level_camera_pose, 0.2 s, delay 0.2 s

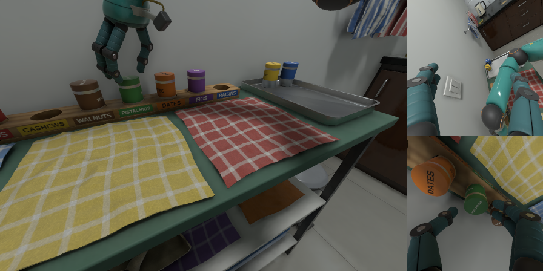R -167 73 372, -32 94 13, -37 1 -93, 63, tips 0 -41 145, 12 39 146, -12 39 147. L -18 -323 310, 67 43 61, 27 62 -74, 126, tips 0 75 145, 12 -74 147, -12 -74 147. Base. Head -26 34. Camera 176, 0 55 83, 100 0 0
R458518343468594513463501407063t500500500i500500500m500500500 L495419328567543561527562426126t500500500i500500500m500500500 B500500500 E500500

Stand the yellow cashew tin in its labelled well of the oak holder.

R471512345469594514458500409064
